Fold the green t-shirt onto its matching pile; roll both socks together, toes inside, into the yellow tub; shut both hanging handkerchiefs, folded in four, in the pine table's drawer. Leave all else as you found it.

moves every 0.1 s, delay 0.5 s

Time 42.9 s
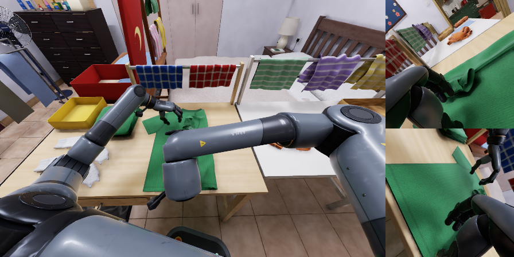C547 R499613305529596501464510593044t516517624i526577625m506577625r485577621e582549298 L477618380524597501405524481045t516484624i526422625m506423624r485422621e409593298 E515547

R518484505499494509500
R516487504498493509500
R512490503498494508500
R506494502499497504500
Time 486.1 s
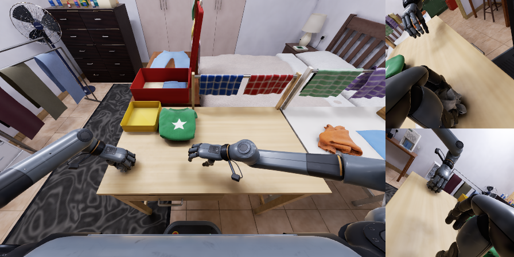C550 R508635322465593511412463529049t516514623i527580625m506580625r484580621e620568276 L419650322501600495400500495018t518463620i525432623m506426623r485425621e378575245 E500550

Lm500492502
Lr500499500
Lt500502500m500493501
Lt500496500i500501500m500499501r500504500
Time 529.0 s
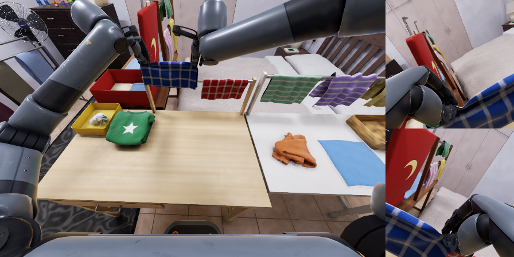C550 R503559394480595522508479597000t516543622i524555625m506556624r487546619e576499298 L453560397522595521499522402000t517457621i524445624m506445623r487448619e399565297 E500550

R502525484500499500500 L501524485
R501529484 L501528485r500501500
R501531484501499500500r500501501e504511506 L501531484500501500500e491511480
R501532485r500502501 L501532485r500501500
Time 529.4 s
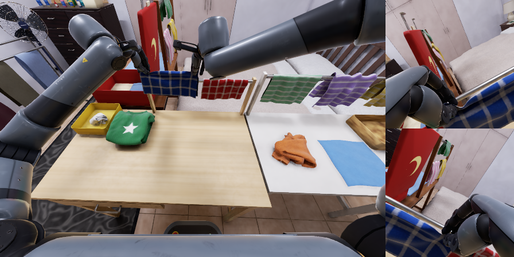C550 R503565386480595523507478597000t516543622i524555625m506556624r488545619e580499296 L453565388522595522499523403000t517457621i524445624m506445624r487449619e394569290 E500550

R501534485 L501533485
R501535486r500502500 L501535486500501500500r500501500
R501535487500499500500e502517510 L501535486
R501533487r500499499e500517509 L501534487501501500500r500501500
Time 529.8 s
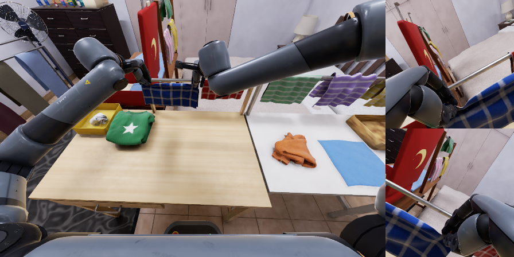C550 R504575379480595523506477597000t516543622i524555625m506556624r488545619e584503298 L454576381522595522498523403000t517457621i524445624m506445624r487450619e390574283 E500550

R501532488501499500500r500498499e500518509 L501532488
R501529489 L501529490r500501500
R501526491500499500500 L501526491i498520491
R501523493500499500500 L501523493500501499500r500501500
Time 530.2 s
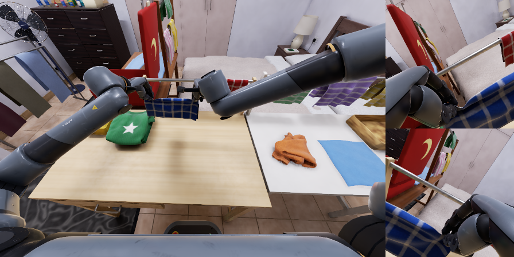C550 R504590372480595524506477597000t516543622i524555625m506556624r487547620e586510301 L454590375522595522497523403000t517457621i524445624m506445623r487451619e388580274 E500550

R500519494 L500519494
R500513495501499500500e506517503 L500513496501501500500t505473486r500501500
R500508497e506516502 L500508498
R501504499 L500504499r500501500
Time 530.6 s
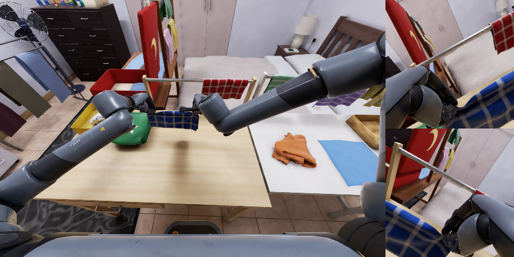C550 R504604367479595525504476597000t516543622i524555625m506556624r488546619e586517305 L455604370522595523496524403000t516456621i524445624m506445624r487452619e387585266 E500550

Lr500501499
hold
Lr500501500
hold
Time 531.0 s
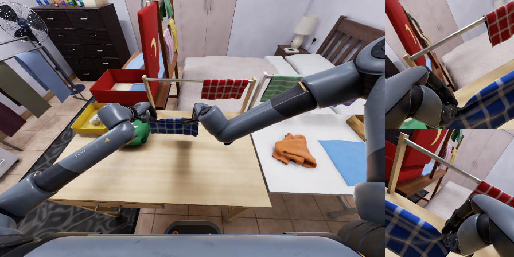C550 R505612364479595525503475597000t516543622i524555625m506556624r488545619e587525307 L455613367523595523495525403000t516457621i524445625m506445624r487453619e388589261 E500550

hold
hold
R500503498 L500503498
R500508495501500500500 L500507495501500500500
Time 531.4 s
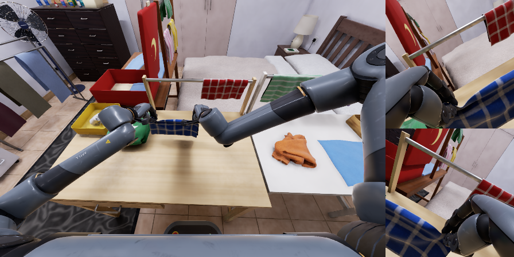C550 R505613364479594525503475597000t516543622i524555625m506556624r488545619e588527308 L455614367523595523494525403000t516457622i524445625m506445624r488454619e388589261 E500550

R501513492 L501513492
R501516491501500500500 L501516491
R500517490 L501517490501499500500
R500517489501500500500 L500517489
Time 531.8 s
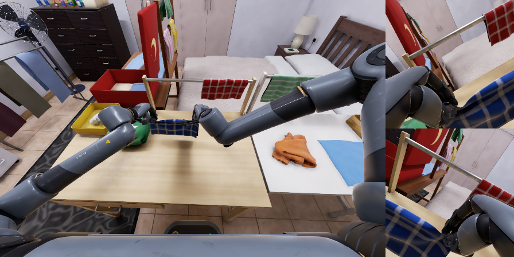C550 R505613364479594525503475597000t516543622i524555625m506556624r488545619e588527308 L455614367523595523494525403000t516457622i524445625m506445624r488455619e388589261 E500550

R500515488e505521501 L500515489501500500500
R500513488502500500500 L500513489502501499500
R500512488 L500512488502500499500
R499513486502499500500 L499513486502500500500
